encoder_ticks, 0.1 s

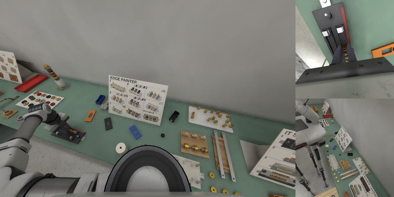R joints -96 88 104 71 87 76 132, 533 546 38, 0 0 -100, 96 -27 0, 17. Torso joints 669. Base. Head 0 49. Camera 248 0 678, 66 0 -75, 0 -100 0
950,3048,3235,2851,3040,2909,3548,17,669,0,0,2048,2048,2603

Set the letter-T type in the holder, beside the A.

951,3047,3236,2851,3041,2908,3548,27,669,0,0,2048,2047,2603
